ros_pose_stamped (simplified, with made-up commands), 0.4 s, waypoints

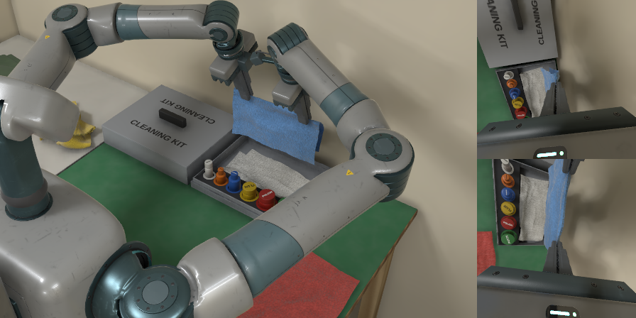R 741 -91 223, 38 0 -92, 92 0 38, 2. L 740 78 225, 38 0 -92, 92 0 38, 2. Base. Camera -268 -618 1048, 62 44 -65, 58 -81 0
right_pose: {position: {x: 0.7409, y: -0.0912, z: 0.2234}, orientation: {x: 0.692, y: 0.695, z: 0.136, w: 0.138}}
right_gripper: {position: 0.0021}
left_pose: {position: {x: 0.7401, y: 0.0779, z: 0.2252}, orientation: {x: 0.692, y: 0.695, z: 0.138, w: 0.139}}
left_gripper: {position: 0.0022}
base: {forward: 0.0000, left: 0.0000, turn_left: 0.000}

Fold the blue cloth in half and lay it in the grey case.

right_pose: {position: {x: 0.7903, y: -0.1080, z: 0.1927}, orientation: {x: 0.691, y: 0.694, z: 0.142, w: 0.146}}
right_gripper: {position: 0.0007}
left_pose: {position: {x: 0.7895, y: 0.0628, z: 0.1941}, orientation: {x: 0.690, y: 0.694, z: 0.145, w: 0.145}}
left_gripper: {position: 0.0014}
base: {forward: -0.0004, left: -0.0003, turn_left: 0.000}
